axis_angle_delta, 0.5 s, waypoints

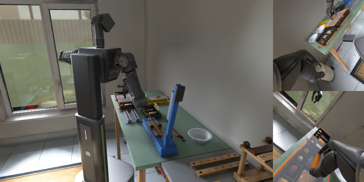R 336 -10 88, -2 1 -100, 72 70 0, 30, tips 12 10 105, 12 67 105, 5 38 53, -8 36 47, -18 35 43. L 424 442 141, 0 0 -100, -50 86 0, 5, tips 12 -26 104, 13 -52 106, 5 -36 63, -9 -34 55, -18 -33 50. Base. Camera -903 -905 652, 81 50 -32, 52 -86 -2

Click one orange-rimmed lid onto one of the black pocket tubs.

right position: 8.9 10.1 -0.4; rotation: -0.38 0.46 0.80 0.6; gripper: 1.4; thumb: 0.2 1.5 -0.2; index: 0.2 -1.6 -0.2; middle: 0.0 0.0 0.0; ring: 0.0 0.0 0.0; little: 0.0 0.0 0.0
left position: 0.1 0.1 -0.1; thumb: 0.0 0.0 0.0; middle: 0.0 0.0 0.0; ring: 0.0 -0.1 0.0; little: 0.0 0.0 0.0
base: 0.0 0.0 0.0
